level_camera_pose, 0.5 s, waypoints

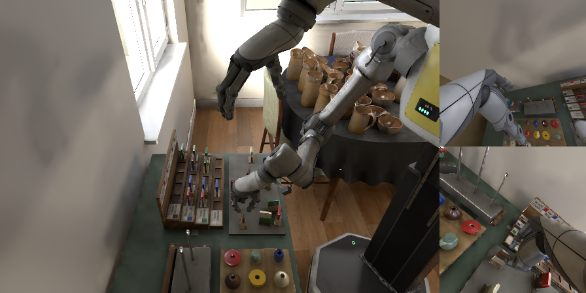R 54 787 622, -5 100 -1, -100 -5 -5, 7, tips 16 34 134, 17 67 135, 7 47 80, -11 43 71. L 53 290 489, 0 100 0, 91 0 41, 104, tips 9 10 133, 25 -112 135, 6 -113 135, -11 -113 131. Base. Camera 888, -2 64 77, 100 3 0
R513697405495600499400495495007t500500500i500500500m500500500r500500500 L513572372500600500591500541104t500500500i500500500m500500500r500500500 B500500500

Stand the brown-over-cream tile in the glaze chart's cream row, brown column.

R513704406495600500400495495002t500504500i500494500
